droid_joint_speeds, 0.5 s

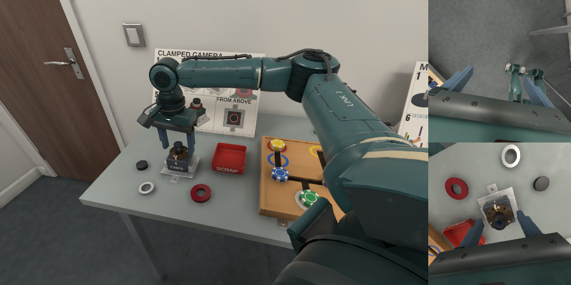R joints 99 45 -98 94 96 -89 -76, 495 -226 932, 0 -1 -100, 83 55 -1, 72. L joints -7 116 22 111 120 -93 29, 356 374 1073, 0 0 -100, 0 -100 0, 110. Torso joints 339. Base. Head -37 38. Camera 98 -52 1279, 62 -48 -62, -61 -79 0

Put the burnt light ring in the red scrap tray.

[-0.04, 0.00, -0.01, 0.00, -0.03, 0.03, 0.00, 0.60, 0.00, 0.00, 0.00, 0.00, 0.00, 0.00, 0.00, 0.00, 0.000, 0.000, 0.000, 0.000, 0.00, 0.00]
